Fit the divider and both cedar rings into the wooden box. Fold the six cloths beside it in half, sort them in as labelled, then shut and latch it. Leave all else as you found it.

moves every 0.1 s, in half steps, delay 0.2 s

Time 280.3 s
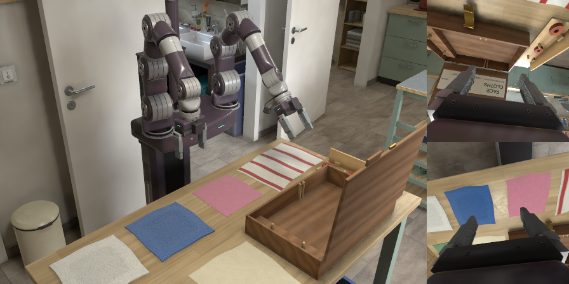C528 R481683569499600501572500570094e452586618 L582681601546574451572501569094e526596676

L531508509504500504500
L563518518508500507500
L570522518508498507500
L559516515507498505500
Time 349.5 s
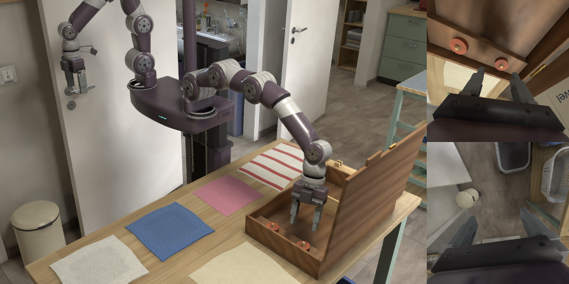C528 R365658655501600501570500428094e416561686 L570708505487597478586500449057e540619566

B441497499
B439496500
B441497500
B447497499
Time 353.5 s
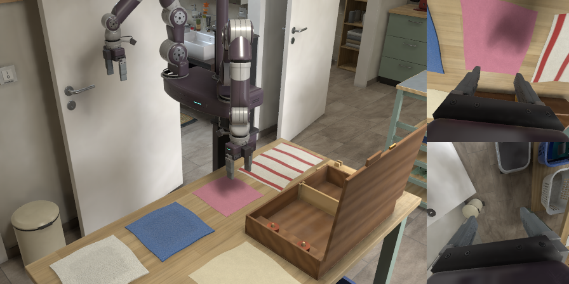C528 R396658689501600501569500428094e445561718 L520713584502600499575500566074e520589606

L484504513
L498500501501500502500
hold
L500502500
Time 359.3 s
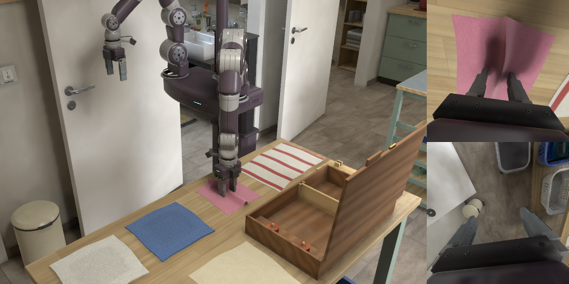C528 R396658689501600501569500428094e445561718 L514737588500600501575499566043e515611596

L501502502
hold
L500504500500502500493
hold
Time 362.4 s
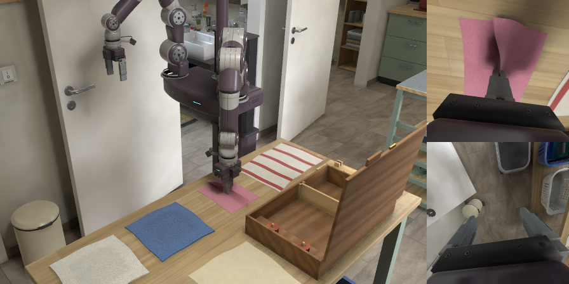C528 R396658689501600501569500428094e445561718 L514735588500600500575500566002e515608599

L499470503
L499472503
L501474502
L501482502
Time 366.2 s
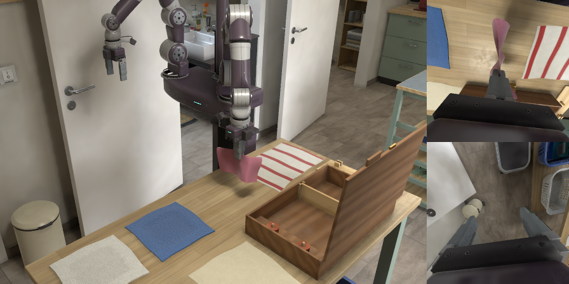C528 R396658689501600501569500428094e445561718 L524697586500600500575500566002e522579621

hold
hold
hold
hold
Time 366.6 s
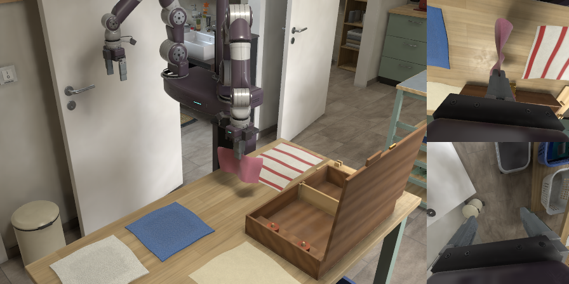C528 R396658689501600501569500428094e445561718 L524697586500600500575500566002e522579621

hold
hold
hold
hold
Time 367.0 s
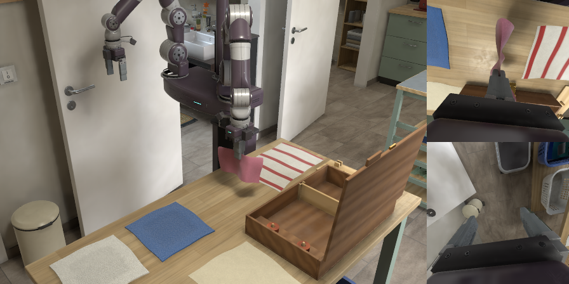C528 R396658689501600501569500428094e445561718 L524697586500600500575500566002e522579621

hold
hold
hold
hold
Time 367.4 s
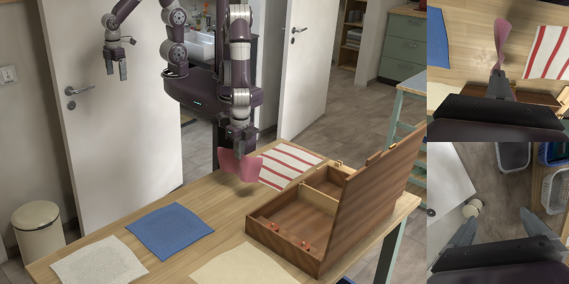C528 R396658689501600501569500428094e445561718 L524697586500600500575500566002e522579621

hold
hold
hold
hold
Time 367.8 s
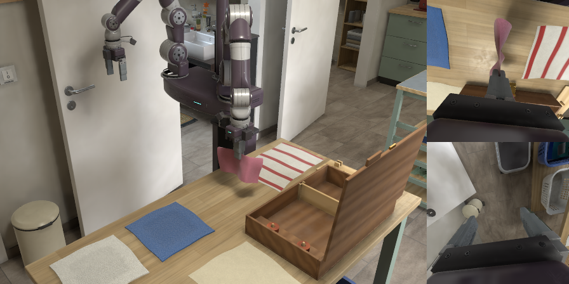C528 R396658689501600501569500428094e445561718 L524697586500600500575500566002e522579621

hold
hold
hold
hold
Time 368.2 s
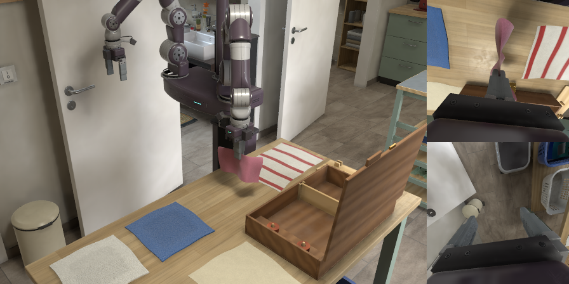C528 R396658689501600501569500428094e445561718 L524697586500600500575500566002e522579621

hold
hold
hold
hold
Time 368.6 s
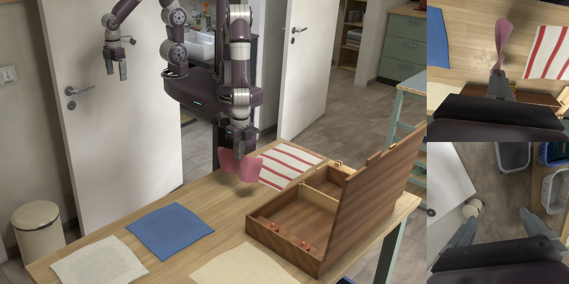C528 R396658689501600501569500428094e445561718 L524697586500600500575500566002e522579621

L505498502
L525494496
L548492489499498498500
L561490487
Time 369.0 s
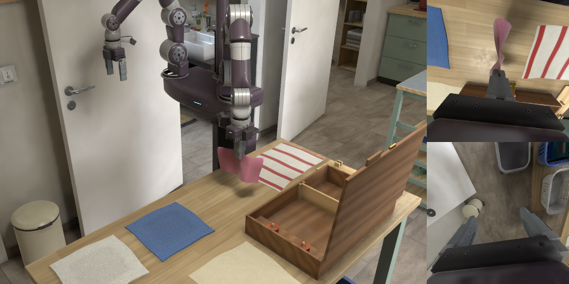C528 R396658689501600501569500428094e445561718 L526697585500600500575500566002e523579621

L563488486499498498500
L561488487
L561490487499498498500
L561490487501496497500
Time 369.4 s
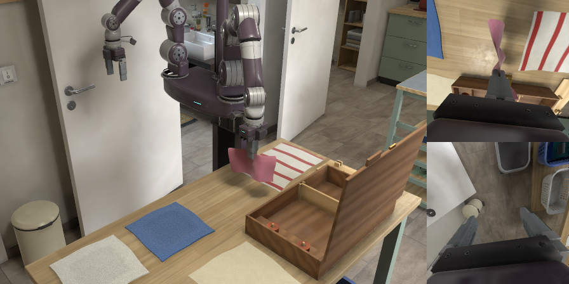C528 R396658689501600501569500428094e445561718 L538695582500600500574501567002e529579620

L563488486
L563490486
L563492486500498500500
L563494484
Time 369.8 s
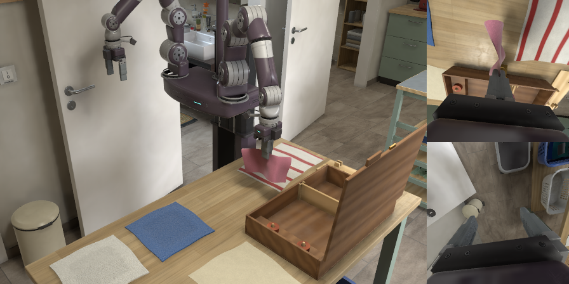C528 R396658689501600501569500428094e445561718 L551693579500600500573500568002e535580618

L564494481
L563498479
L565500478
L565500478
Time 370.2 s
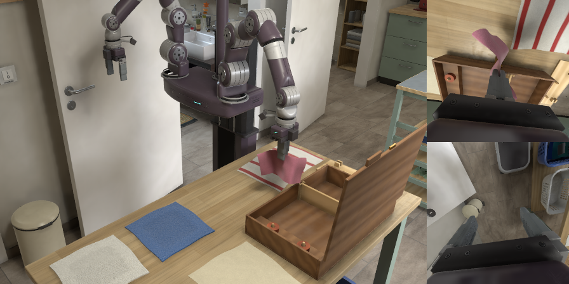C528 R396658689501600500569500428094e445561718 L564692575499600500573500569002e542583616

L565498478
L565498478
L565498478
L565500478
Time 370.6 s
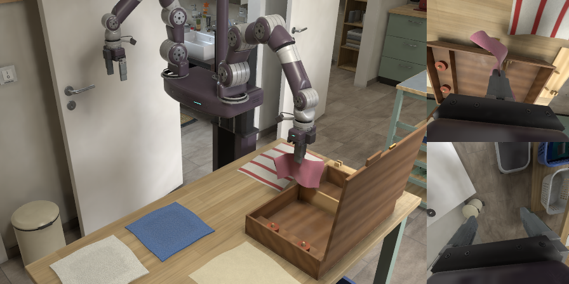C528 R396658689501600500569500428094e445561718 L578692570499600500573500569002e550588612

L563500479
L563498479
L562500477
L559504479
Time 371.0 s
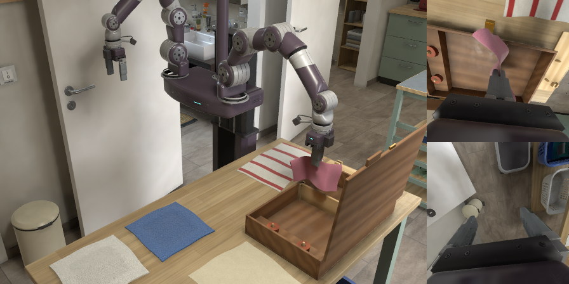C528 R396658689501600501569500428094e445561718 L592692565499600500573500569002e558594609

L552508483
L541514488
L530522494
L521530496
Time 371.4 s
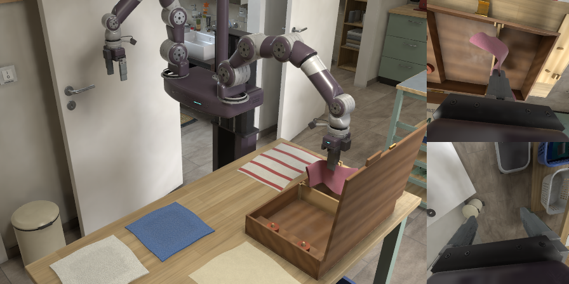C528 R396658689501600501569500428094e445561718 L603695561499600500573500569002e564602605

L513538498499500498500
L506542499
L503544501
L501546502
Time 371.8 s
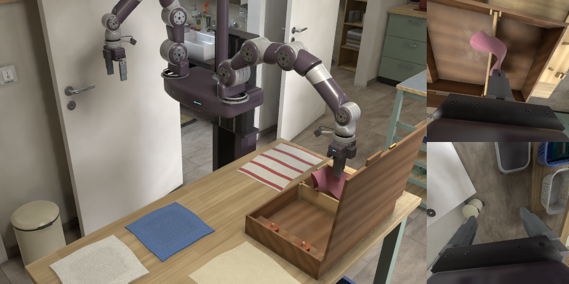C528 R396658689501600501569500428094e445561718 L607702560500600500573500569002e567609604

L498544501
L496528502
L498508501
hold
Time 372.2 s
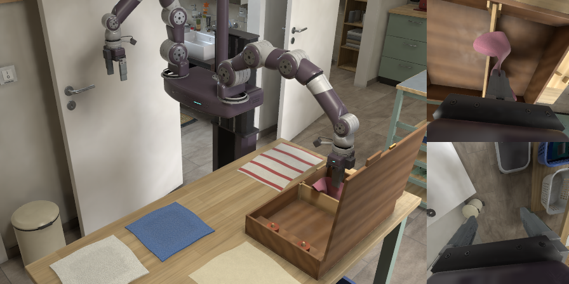C528 R396658689501600501569500428094e445561718 L607711560500600500573500569002e569614602

hold
hold
hold
hold
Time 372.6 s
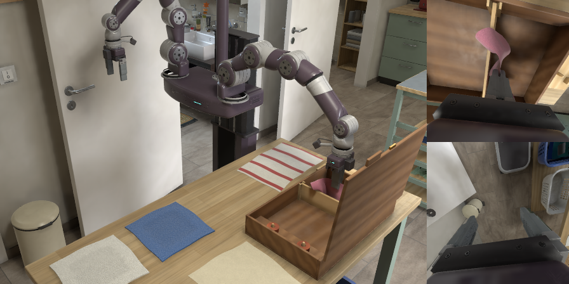C528 R396658689501600501569500428094e445561718 L607711560500600500573500569002e569614602

hold
L496496502
hold
hold
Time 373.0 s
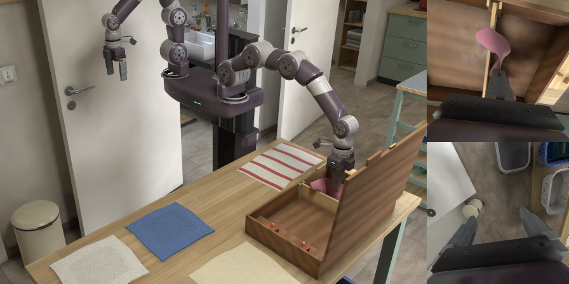C528 R396658689501600501569500428094e445561718 L607711560500600500573500569002e569614602

hold
hold
L499498503
hold
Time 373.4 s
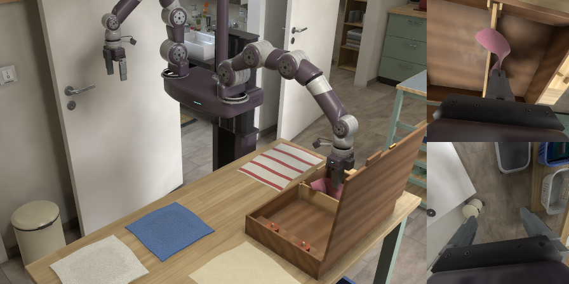C528 R396658689501600501569500428094e445561718 L607711560500600500573500569002e569614602

hold
hold
hold
hold
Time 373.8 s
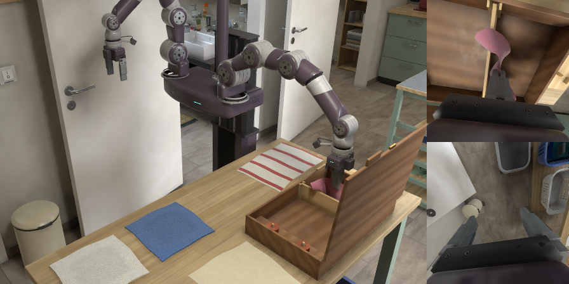C528 R396658689501600501569500428094e445561718 L607711560500600500573500569002e569614602

hold
hold
hold
hold
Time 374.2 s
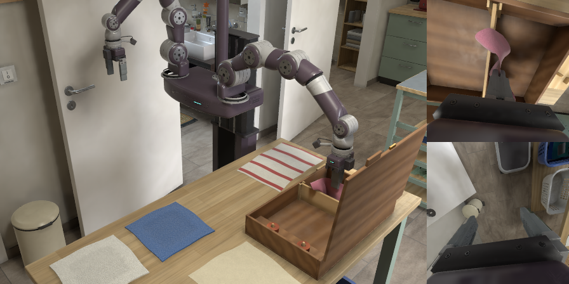C528 R396658689501600501569500428094e445561718 L607711560500600500573500569002e569614602

L502504504
L506510508
L507514510
L507514510
L508512512
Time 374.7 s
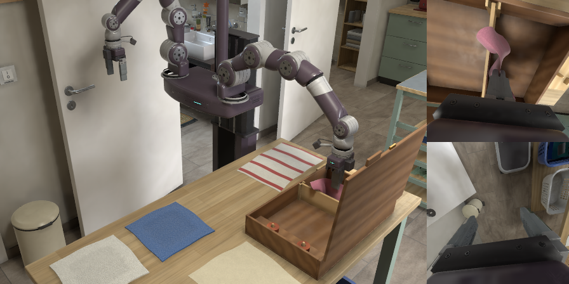C528 R396658689501600501569500428094e445561718 L608713561500600500573500569002e570616602

L511510512
L512510514
L512512514
L512512514
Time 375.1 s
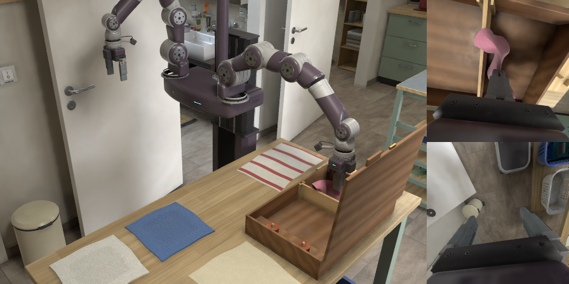C528 R396658689501600501569500428094e445561718 L610716563500600500573500569002e571618603

L512510514
L512510514
L512510514
L514512515
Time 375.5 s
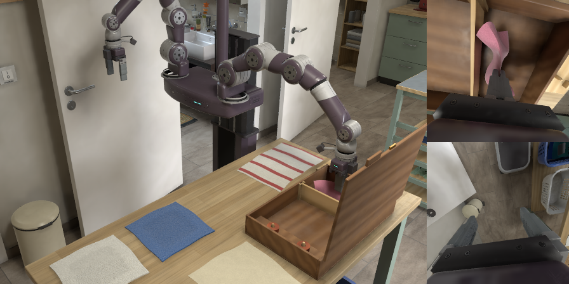C528 R396658689501600501569500428094e445561718 L613719566500600500573500569002e573620604

L514514515
L513514516
L512514514
L513516516
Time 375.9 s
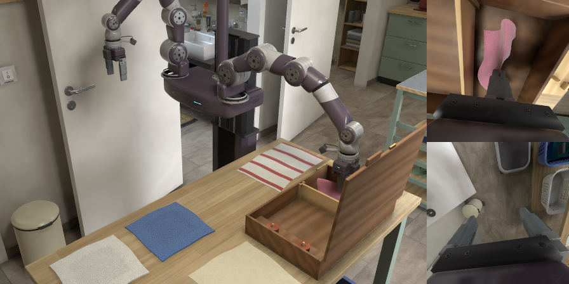C528 R396658689501600501569500428094e445561718 L616722568500600500573500569002e576622606

L513516516
L514514515
L512514514
L512516514
